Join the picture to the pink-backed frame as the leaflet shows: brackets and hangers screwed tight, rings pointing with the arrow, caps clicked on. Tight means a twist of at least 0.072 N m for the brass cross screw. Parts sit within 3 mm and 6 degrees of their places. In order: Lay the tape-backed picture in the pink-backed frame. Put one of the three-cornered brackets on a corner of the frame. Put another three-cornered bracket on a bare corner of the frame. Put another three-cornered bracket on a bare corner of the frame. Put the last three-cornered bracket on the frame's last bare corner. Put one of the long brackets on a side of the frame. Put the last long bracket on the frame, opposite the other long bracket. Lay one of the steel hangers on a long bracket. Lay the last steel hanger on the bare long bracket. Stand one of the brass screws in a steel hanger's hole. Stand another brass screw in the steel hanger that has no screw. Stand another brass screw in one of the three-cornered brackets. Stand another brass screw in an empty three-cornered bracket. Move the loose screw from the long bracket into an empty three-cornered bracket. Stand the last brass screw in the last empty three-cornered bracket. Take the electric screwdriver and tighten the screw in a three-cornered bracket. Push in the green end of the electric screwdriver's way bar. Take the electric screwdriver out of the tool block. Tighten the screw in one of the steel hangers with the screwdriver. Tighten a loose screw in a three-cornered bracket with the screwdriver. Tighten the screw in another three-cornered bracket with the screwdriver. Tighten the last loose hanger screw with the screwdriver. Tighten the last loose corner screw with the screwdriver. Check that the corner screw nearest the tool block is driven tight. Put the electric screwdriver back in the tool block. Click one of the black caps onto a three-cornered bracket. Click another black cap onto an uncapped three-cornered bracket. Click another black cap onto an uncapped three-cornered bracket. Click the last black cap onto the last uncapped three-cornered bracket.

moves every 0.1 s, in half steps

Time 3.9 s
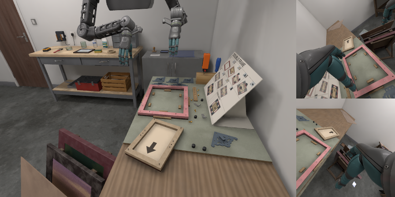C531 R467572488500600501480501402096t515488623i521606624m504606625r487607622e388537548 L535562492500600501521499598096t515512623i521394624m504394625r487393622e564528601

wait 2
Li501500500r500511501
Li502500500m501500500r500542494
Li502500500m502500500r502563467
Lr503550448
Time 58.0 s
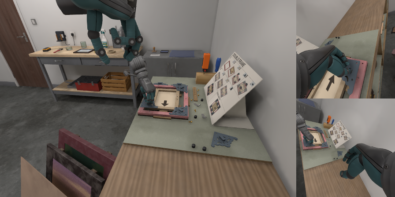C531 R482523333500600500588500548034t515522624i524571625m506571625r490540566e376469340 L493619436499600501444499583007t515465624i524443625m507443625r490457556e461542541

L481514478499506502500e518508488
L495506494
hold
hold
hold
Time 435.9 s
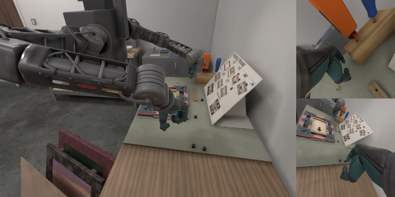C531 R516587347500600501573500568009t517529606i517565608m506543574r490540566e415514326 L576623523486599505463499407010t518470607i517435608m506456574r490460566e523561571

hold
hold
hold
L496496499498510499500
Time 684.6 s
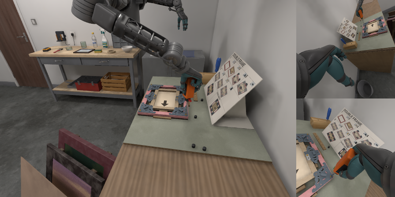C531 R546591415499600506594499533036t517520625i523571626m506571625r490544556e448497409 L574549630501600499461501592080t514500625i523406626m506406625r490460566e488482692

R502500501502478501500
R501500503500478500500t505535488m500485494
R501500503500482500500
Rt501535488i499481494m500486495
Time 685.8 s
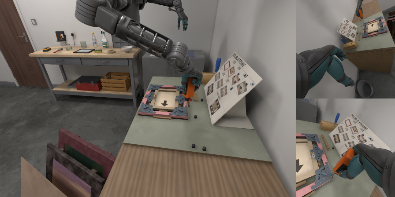C531 R546590415498600507589499546035t518520625i524571625m506570625r490544556e450500409 L574549630501600499461501592080t514500625i523406626m506406625r490460566e488482692

hold
Rt500535488
hold
hold
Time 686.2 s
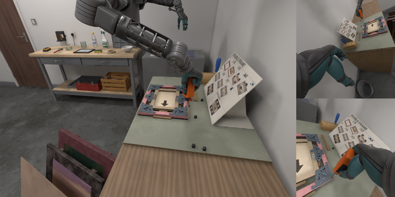C531 R546590415498600507589499546036t517520625i524571625m506570625r490544556e449500409 L574549630501600499461501592080t514500625i523406626m506406625r490460566e488482692

hold
R500494500
R500490500
R501484498
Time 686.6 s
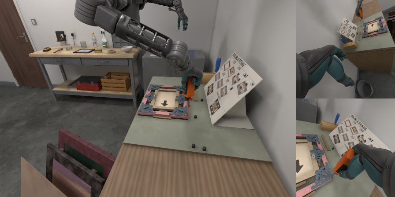C531 R546589415498600507589499546036t517520625i524571625m506571625r490544556e449499409 L574549630501600499461501592080t514500625i523406626m506406625r490460566e488482692

R498482499t500535489i498482495
R493480500500498500500
R482480505500496500500
R460482509501488498500
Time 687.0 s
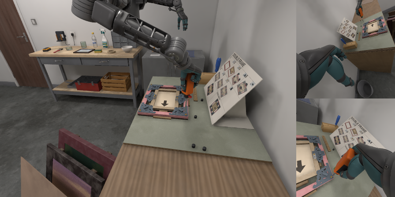C531 R544585416498600506588499548036t514520624i524571625m506571625r490544556e448496409 L574549630501600499461501592080t514500625i523406626m506406625r490460566e488482692

R441486513500480500500
R424494516500472500500
R422498519502466501500
R417500519502464501500
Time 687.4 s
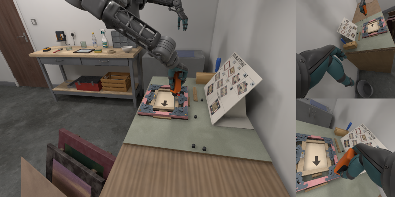C531 R528584419497600506576498565036t514520624i524571625m506571625r490544556e442486410 L574549630501600499461501592080t514500625i523406626m506406625r490460566e488482692

R417498519502462501500
R416498518502462501500t504535488
R416498520502462501500
R416500520502464501500
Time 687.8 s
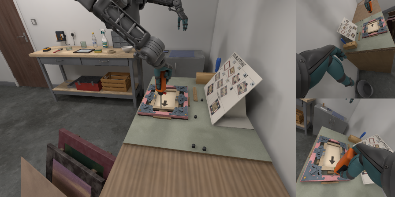C531 R511584424495600506556498583036t515520624i524571625m506571625r490544556e438478412 L574549630501600499461501592080t514500625i523406626m506406625r490460566e488482692

R414500519502464501500
R413498521500464500500
R414498519500464500500
R424502516502468501500
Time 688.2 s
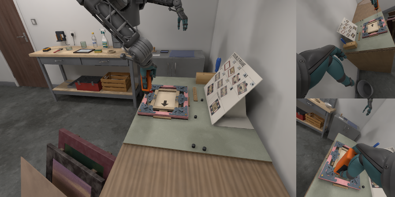C531 R493584428495600505533497594036t515520624i524571625m506571625r490544556e434472414 L574549630501600499461501592080t514500625i523406626m506406625r490460566e488482692

R432508514502472501500
R454512510501482503500
R472514510499492502500
R489510502500498500500
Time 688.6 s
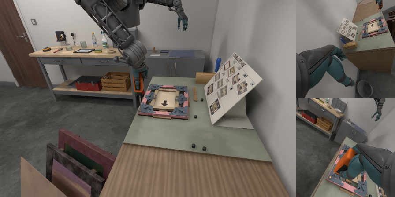C531 R484587430494600504522497597036t515520624i524571625m506571625r490544556e433470415 L574549630501600499461501592080t514500625i523406626m506406625r490460566e488482692

hold
R499498497
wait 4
R501498498
hold
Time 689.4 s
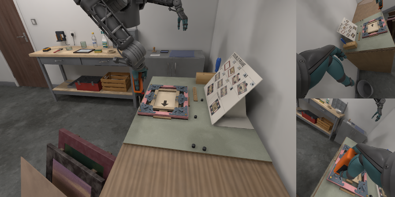C531 R484587430494600505522497597036t515520624i524571625m506571625r490544556e433470415 L574549630501600499461501592080t514500625i523406626m506406625r490460566e488482692

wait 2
R500500500
R500502500
R498506499
R501508498499498502500
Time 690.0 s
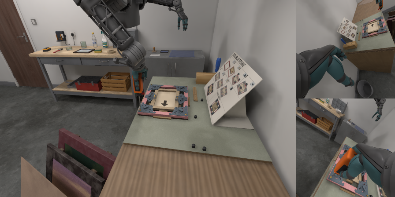C531 R484588429494600505522497597036t515520624i524571625m506571625r490544556e433471415 L574549630501600499461501592080t514500625i523406626m506406625r490460566e488482692

R503508499
R502508501
R500508500
R499498502
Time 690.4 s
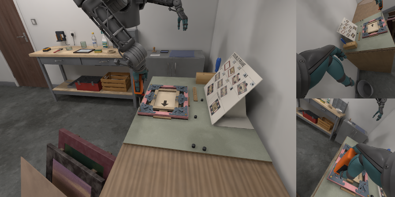C531 R484589429493600504522497598035t515520624i524571625m506571625r490544556e434472414 L574549630501600499461501592080t514500625i523406626m506406625r490460566e488482692

hold
Rt505535489m499483494
hold
hold
